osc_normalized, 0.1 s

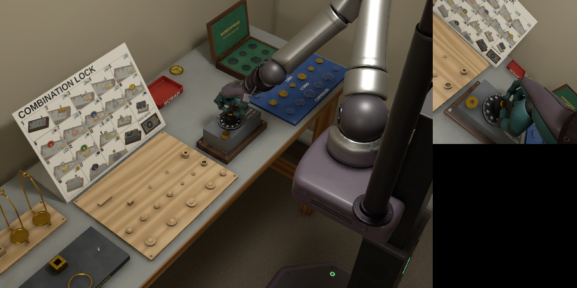R 486 -76 99, 3 1 -100, 100 9 3, 10, tips 17 29 106, 18 65 108, 6 44 72, -10 40 64, -22 41 56. Base. Camera -231 985 1272, 41 -57 -71, -81 -59 0

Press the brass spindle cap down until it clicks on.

[0.000, 0.004, 0.011, 0.000, 0.000, 0.000, 0.80, 0.000, 0.000, 0.000, -0.006, -0.001, -0.006, 0.000, 0.000, 0.000, 0.000, 0.000, 0.000, -0.006, 0.000, 0.008, 0.000, 0.000, 0.000]
